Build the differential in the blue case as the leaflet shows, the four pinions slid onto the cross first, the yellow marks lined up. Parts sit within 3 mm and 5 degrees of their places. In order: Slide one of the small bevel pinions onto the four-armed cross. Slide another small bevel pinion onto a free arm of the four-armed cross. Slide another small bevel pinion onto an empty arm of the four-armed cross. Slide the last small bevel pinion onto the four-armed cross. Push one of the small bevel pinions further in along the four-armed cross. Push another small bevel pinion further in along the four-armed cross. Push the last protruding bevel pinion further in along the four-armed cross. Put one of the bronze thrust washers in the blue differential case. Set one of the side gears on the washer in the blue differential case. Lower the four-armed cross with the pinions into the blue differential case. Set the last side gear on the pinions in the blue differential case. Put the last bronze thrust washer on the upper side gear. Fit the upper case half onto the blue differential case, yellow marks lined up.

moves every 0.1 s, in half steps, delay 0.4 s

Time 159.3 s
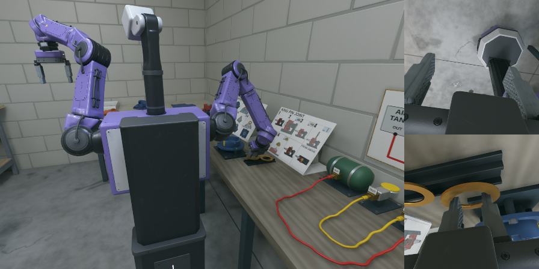C520 R571624513486581557403500477028e534508489 L339518479500600500596500527094e405492435

R454434570500458500500e466488485
R445454584500458500500e475498499
R438474598500458500500e485510514
R434492605500458502500e493520524
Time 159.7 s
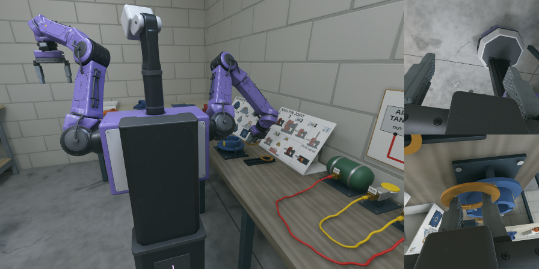C520 R567603517475581553410500457028e522500483 L339518478500600500596500527094e405492435

R435516603500458502500e505532538
R441540591502460502500e513542548
R455554572502466500500
R468556550502472500500
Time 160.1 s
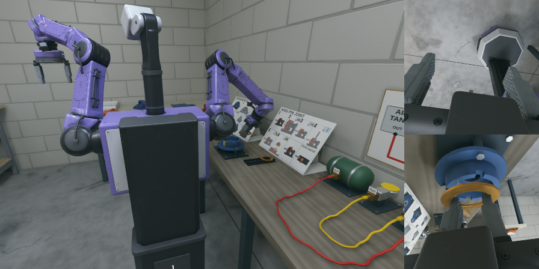C520 R559594530463581545422500437028e516499482 L339518478500600500596500527094e405491435

R481540527
hold
hold
R500500500
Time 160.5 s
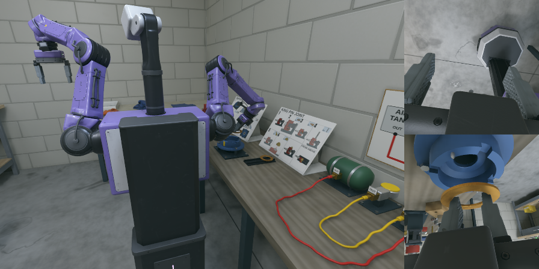C520 R549599546453581536439500421028e517505489 L339518478500600500596500527094e405492435

hold
hold
R491528506498498498500
R480556511495498495500
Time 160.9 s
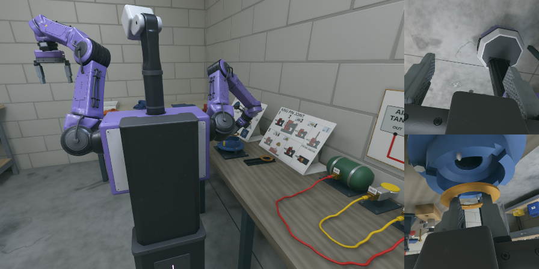C520 R547604549451581532445500416028e519509493 L339518478500600500596500527094e405492435

R476576512492498494500e485542534
R479576509e487544534
R489562505
R496544501
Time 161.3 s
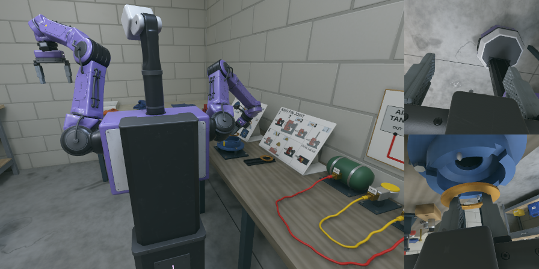C520 R546605550451581532445500416028e519509493 L339518478500600500596500527094e405492435

R500530500
R500520498
R500512500
hold
